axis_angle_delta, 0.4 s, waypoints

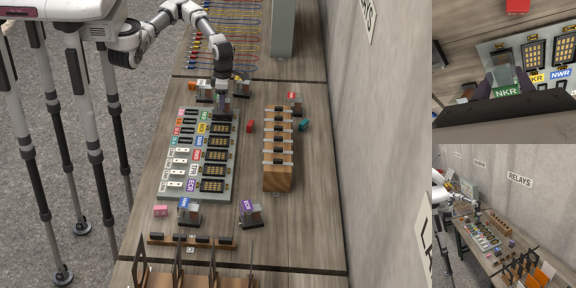R 591 26 88, -1 -1 -100, 0 -100 1, 50. Base. Camera 749 -1729 1312, -8 77 -63, 100 10 -1

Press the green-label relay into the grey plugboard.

position: -0.1 -0.1 -2.7; gripper: 4.0
base: 0.0 0.0 0.0
